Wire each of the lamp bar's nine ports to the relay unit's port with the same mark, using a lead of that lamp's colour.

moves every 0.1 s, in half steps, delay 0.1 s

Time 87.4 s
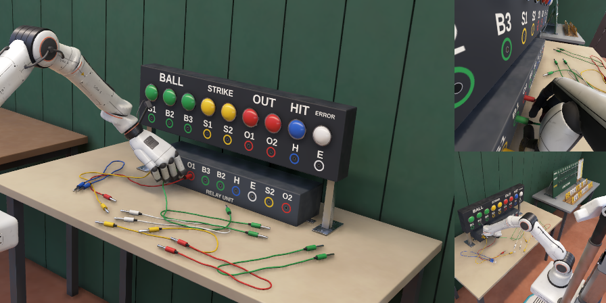C518 R468681733526588540577506437009t524544655i525588656m509562599r486557591l470556582e381568650

R484478471m500500503r500500501l500500502
R474462461m499500505l500500501
R471454453500504503500i500499500m499500503
R493462452501520501500m500500503
R523478453503538503500m500501501
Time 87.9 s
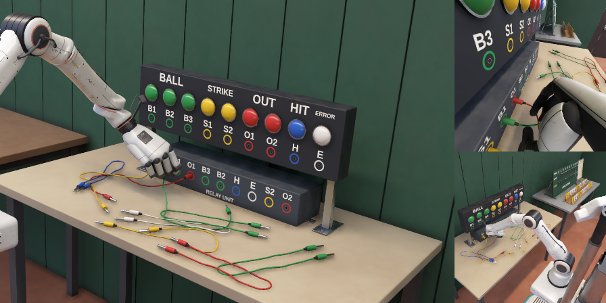C518 R462673725526588540576507436013t524542655i524592657m509561604r486557594l470555585e376558643

R550492448506548503500
R568496437506554500500
R576500432504554498500
R580504427504552498500
R579510423504550498500
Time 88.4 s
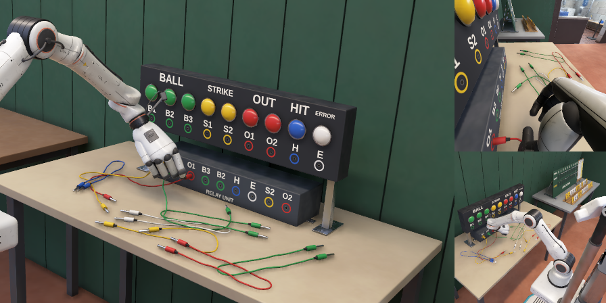C518 R477670709541586530542512410013t524542655i524591657m509562605r486557594l470555585e383562643

R579512420503548500500
R579514420501542499500
R577516422500538497500
R577520419500534497500
R577520419499528499500
